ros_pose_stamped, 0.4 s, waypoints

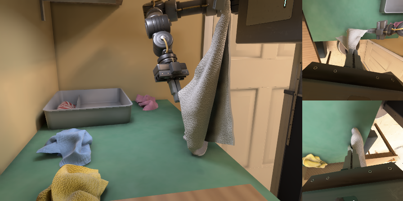R 412 -11 136, -15 53 -84, -97 -26 1, 2. L 380 175 396, -1 -24 -97, -18 -95 24, 3. Base. Camera 617 674 301, -16 -96 -24, -99 16 0
right_pose: {position: {x: 0.4124, y: -0.0108, z: 0.1362}, orientation: {x: -0.759, y: 0.585, z: 0.231, w: 0.171}}
right_gripper: {position: 0.0023}
left_pose: {position: {x: 0.3798, y: 0.1753, z: 0.3964}, orientation: {x: 0.989, y: -0.089, z: 0.008, w: 0.121}}
left_gripper: {position: 0.0030}
base: {forward: 0.0000, left: 0.0000, turn_left: 0.000}

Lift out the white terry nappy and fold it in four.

right_pose: {position: {x: 0.4012, y: -0.0476, z: 0.1833}, orientation: {x: -0.751, y: 0.617, z: 0.193, w: 0.136}}
right_gripper: {position: 0.0025}
left_pose: {position: {x: 0.3727, y: 0.1864, z: 0.3918}, orientation: {x: 0.966, y: -0.228, z: 0.015, w: 0.124}}
left_gripper: {position: 0.0047}
